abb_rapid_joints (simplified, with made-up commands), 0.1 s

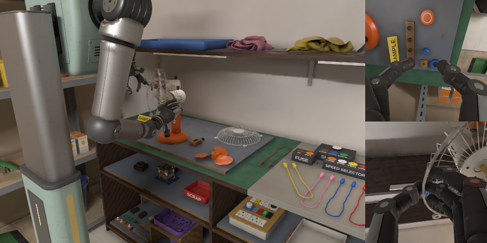R joints -18 -7 -27 87 16 34 -103, 518 -8 1020, 96 11 25, -10 99 -7, 0, tips 0 -10 145, 23 12 144, 0 4 145, -23 7 144. L joints 91 55 -103 97 -74 -4 131, 543 341 1047, 8 -1 -100, -100 1 -8, 31, tips 0 25 145, 23 -100 132, 0 -24 146, -23 -103 129. Torso joints 910. Base. Camera -455 -885 1369, 72 62 -31, 65 -76 -2
T_ROB_R: MoveAbsJ [-17.7,-6.6,-27.0,87.3,15.9,34.0,-103.1], v10, fine, tool0;
T_ROB_R: g_MoveTo 0.0;
T_ROB_R: Set_thumb [0.0,-9.7,144.6];
T_ROB_R: Set_index [23.0,11.7,143.7];
T_ROB_R: Set_middle [0.0,4.3,145.3];
T_ROB_R: Set_ring [-23.0,7.2,144.3];
T_ROB_L: MoveAbsJ [90.6,55.2,-103.2,96.7,-73.5,-4.1,130.6], v10, fine, tool0;
T_ROB_L: g_MoveTo 31.3;
T_ROB_L: Set_thumb [0.0,25.4,145.3];
T_ROB_L: Set_index [23.0,-99.9,131.6];
T_ROB_L: Set_middle [0.0,-23.6,146.2];
T_ROB_L: Set_ring [-23.0,-102.8,128.7];
Set_torso [910.4];
Set_base [0.0,0.0,0.0];

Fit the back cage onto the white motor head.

T_ROB_R: MoveAbsJ [-16.9,-5.0,-26.9,87.7,14.5,32.8,-102.0], v80, fine, tool0;
T_ROB_R: Set_thumb [0.0,26.2,118.6];
T_ROB_R: Set_index [23.0,-5.3,136.7];
T_ROB_R: Set_middle [0.0,-13.5,135.6];
T_ROB_R: Set_ring [-23.0,-16.9,130.3];
T_ROB_L: MoveAbsJ [90.6,55.2,-103.2,96.7,-73.6,-4.0,130.6], v10, fine, tool0;
T_ROB_L: Set_thumb [0.0,25.3,145.4];
T_ROB_L: Set_index [23.0,-102.9,128.7];
T_ROB_L: Set_middle [0.0,-24.3,145.9];
T_ROB_L: Set_ring [-23.0,-103.0,128.4];
Set_base [-0.1,0.1,0.0];
